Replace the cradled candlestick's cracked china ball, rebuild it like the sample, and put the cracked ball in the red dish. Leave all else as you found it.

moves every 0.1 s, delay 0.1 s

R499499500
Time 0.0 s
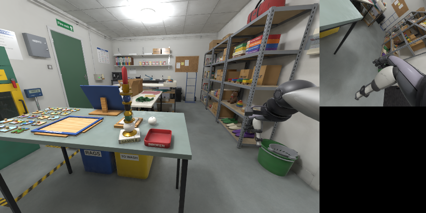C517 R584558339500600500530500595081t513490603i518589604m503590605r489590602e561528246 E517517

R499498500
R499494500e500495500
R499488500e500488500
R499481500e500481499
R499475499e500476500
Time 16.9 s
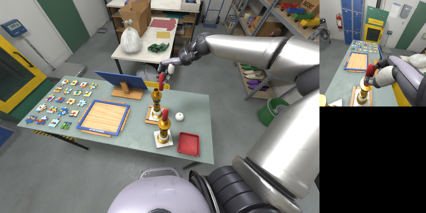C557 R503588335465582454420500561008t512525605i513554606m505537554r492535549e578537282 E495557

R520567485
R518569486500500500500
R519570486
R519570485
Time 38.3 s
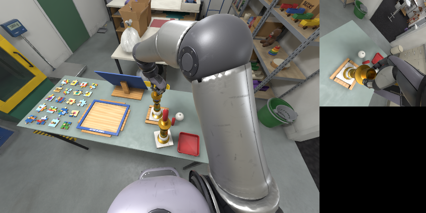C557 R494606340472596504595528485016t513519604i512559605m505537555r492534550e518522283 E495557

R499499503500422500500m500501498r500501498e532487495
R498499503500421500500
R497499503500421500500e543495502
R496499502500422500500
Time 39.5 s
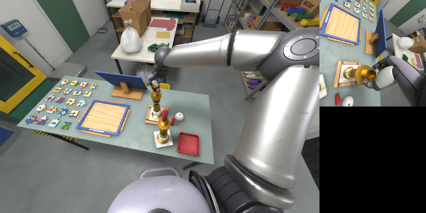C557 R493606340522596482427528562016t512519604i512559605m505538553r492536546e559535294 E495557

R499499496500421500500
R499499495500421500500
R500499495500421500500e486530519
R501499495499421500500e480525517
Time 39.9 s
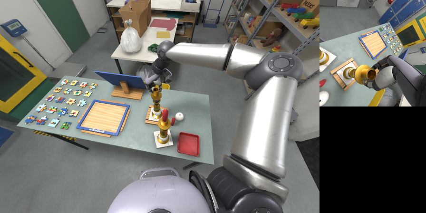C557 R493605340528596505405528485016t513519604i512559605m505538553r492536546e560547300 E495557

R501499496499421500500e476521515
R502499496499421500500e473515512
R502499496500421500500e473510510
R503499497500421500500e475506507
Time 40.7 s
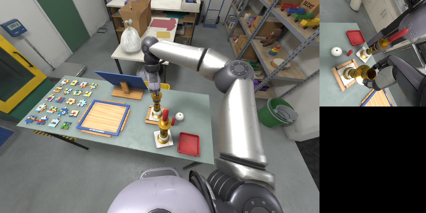C557 R494605340491596526530528409016t513520604i512559605m505538553r492536546e546553305 E495557

R503499500500442500500
R502499500500457500500e503504501
R501499500500475500500
hold
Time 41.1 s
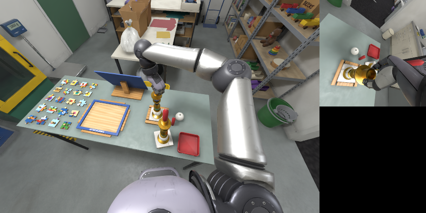C557 R494605340478596516577527443017t513519604i512559605m505538553r492536546e546553306 E495557

hold
hold
hold
hold
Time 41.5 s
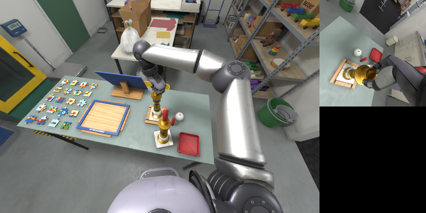C557 R494605340477596514581527448016t513519604i512559605m505538553r492536546e546553306 E495557

R500499499501507500500t500507499i501493499
R500499499501517500500t499500500i500499500
R499499498500535500500t500499500i500502500e500504501
R498500498500551501500t501498500i500503500
R497500498500564501500t501497500i500504500
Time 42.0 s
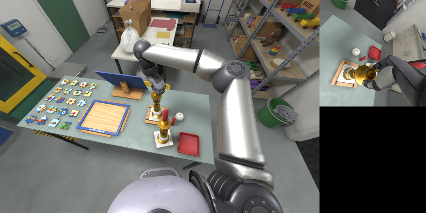C557 R494605340481596520567527431019t512517604i512560605m505538553r492536546e546554306 E495557

R496499498500572500500t501496500i500505500m500499502r500499502e509504500
R496499498500575500500m500499505r500499504e515503498
R496499499499577500500m500498506r500499504e519501497
R496499499499578500500m500499506r500499505e524498494
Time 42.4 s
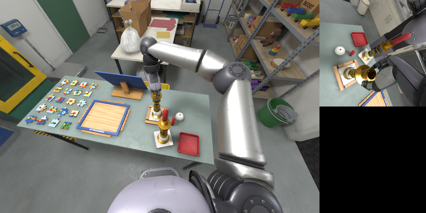C557 R494605340500596528500528404025t513514604i512565605m505537556r492535549e549555305 E495557

R497499500499578500500m500500505r500499505e526494492
R497499501500578500500
R497499501500578501500r500500503
R497499502500577501500e526483485
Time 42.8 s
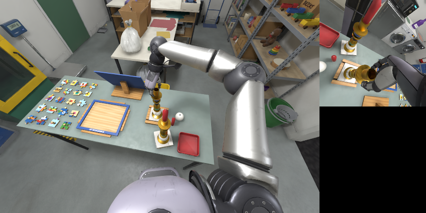C557 R494605340522596518428528437025t513513604i512566605m505536562r492534554e557552302 E495557

R498499502500577501500
R499498502500577501500e516475483
R499498502500578501500
R500498501500578502500
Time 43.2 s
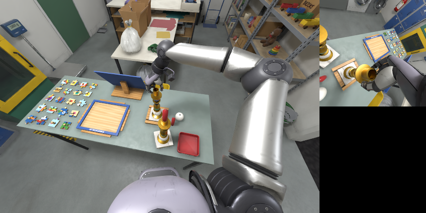C557 R494605341529596496405529513026t513513604i512566605m505537562r492534555e562544297 E495557

R500499501500578502500e489461481
R501499501500578501500
R502499501501578501500e469461483
R502499501501578500500
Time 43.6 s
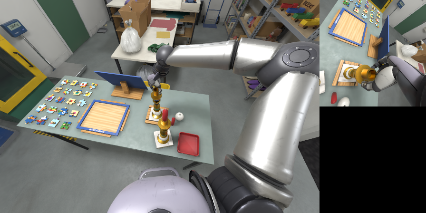C557 R494605340515596476448529580026t513513604i512566605m505537562r492534556e557531292 E495557

R503499501501578500500
R503499500501578500500e453476488
R503499499501578500500
R502499498501578500500e455491495
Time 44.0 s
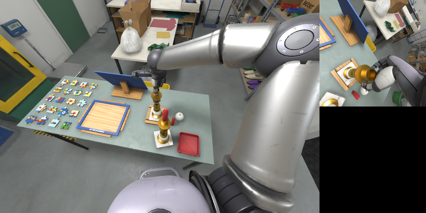C557 R494606341492596472526529592026t513513604i512566605m505537562r492534556e543523288 E495557

R502499497501578499500
R501499497501578499500e461502501
R500499496501578499500
R500499496500577499500e471510506
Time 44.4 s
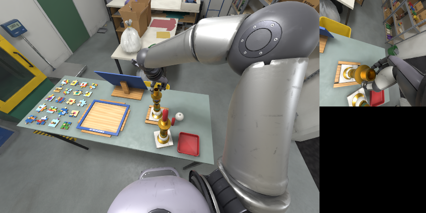C557 R494606340475596488587528540026t513513604i512566605m505537562r492534556e530522287 E495557

R499499496500577500500e476512507
R498500495500575500500e477512506
R498499496500570499500e478510503
R498499497500557499500e479507500
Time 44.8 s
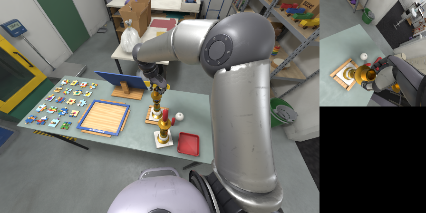C557 R494605340474596511588528461026t513513604i512566605m505537562r492534556e522526289 E495557

R498499498500541500500e482504498
R498499498500524500500
hold
hold
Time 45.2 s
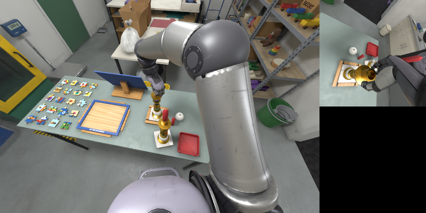C557 R494605340482596521563527427026t513513604i512566605m505537562r492534556e518527288 E495557

R500499500
hold
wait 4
R501500499
hold
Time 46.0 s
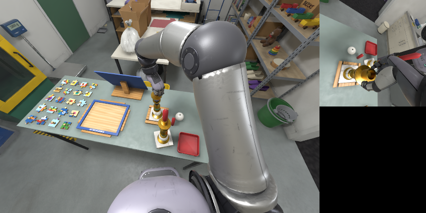C557 R494605340483596521561527426026t513513604i512566605m505537562r492534556e518527288 E495557

hold
hold
hold
Rt500508500i501491500
Rt500512500i501488500
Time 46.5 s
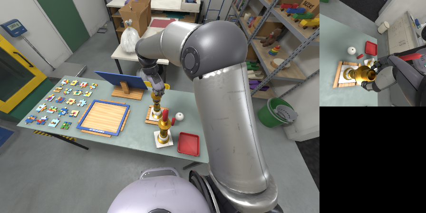C557 R494605340483596521561527426024t513514604i512565605m505537562r492534556e518527288 E495557

Rt500512500i501488500
Rt500502499i500498499
Rt500507498i501493498m500500498r500500498
Rt501512496i502488496m500500497
R499499499500496500500t501513497r500500497
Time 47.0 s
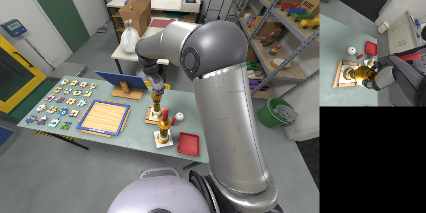C557 R494606340483596521561527426017t513518604i513559605m506537561r492534554e518527288 E495557

R500499499500489500500t501515496i502486496m500500497
R500499499500475500500m500500497r500500498
R501499500500458500500t500515497r500500498
R501499501500442500500m500500497r500500498e509489492
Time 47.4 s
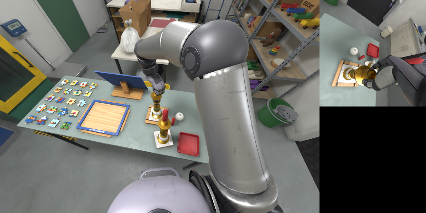C557 R494606340478596517576527441016t514519604i514558605m506537557r492534552e518526287 E495557

R501499502500432500500
R501498502500426500500i501487497m500500498r500500498
R500499502500424500500m500500498r500500498e525486492
R499498502500422500500
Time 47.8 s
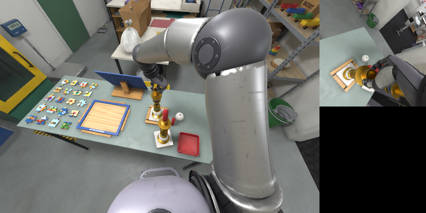C557 R495605341473596496596527511016t514518605i513558605m506537555r492534549e523521285 E495557

R499499501500422500500e537491497
R498499501501422500500m500501499r500501499
R498499500500422500500e547501504
R497499500500422501500
